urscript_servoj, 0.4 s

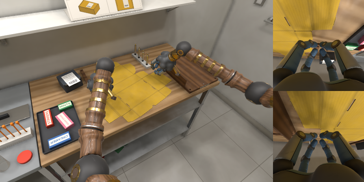R joints 34 56 -61 77 40 -71 -30, 952 -230 931, 56 13 -82, 40 82 41, 17, tips 0 -18 178, 18 0 179, 0 18 178, -18 0 179. L joints 25 57 -58 74 30 -88 -1, 923 201 930, 41 9 -91, -78 55 -30, 17, tips 0 19 179, 18 0 178, 0 -18 178, -19 0 179. Torso joints 344. Base. Camera 263 338 1607, 60 -36 -72, -49 -87 3
servoj([0.6021, 0.9751, -1.0715, 1.3372, 0.6976, -1.2314, -0.5280]) # right
rq_move(233) # right
set_thumb([0.000, -0.018, 0.178]) # right
set_index([0.018, 0.000, 0.179]) # right
set_middle([0.000, 0.018, 0.178]) # right
set_ring([-0.018, 0.000, 0.179]) # right
servoj([0.4323, 1.0019, -1.0095, 1.2936, 0.5282, -1.5439, -0.0194]) # left
rq_move(232) # left
set_thumb([0.000, 0.019, 0.179]) # left
set_index([0.018, 0.000, 0.178]) # left
set_middle([0.000, -0.018, 0.178]) # left
set_ring([-0.019, 0.000, 0.179]) # left
set_torso([0.344])
set_base([0.000, 0.000, 0.0000])

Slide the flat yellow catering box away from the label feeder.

servoj([0.4362, 1.0545, -1.0137, 0.9843, 0.7495, -1.0687, -0.6336]) # right
rq_move(232) # right
set_index([0.019, 0.000, 0.179]) # right
set_middle([0.000, 0.019, 0.179]) # right
set_ring([-0.019, 0.000, 0.179]) # right
servoj([0.4246, 0.9788, -1.0139, 1.2470, 0.5108, -1.4915, -0.0336]) # left
set_ring([-0.019, 0.000, 0.178]) # left
set_base([0.000, 0.000, 0.0004])
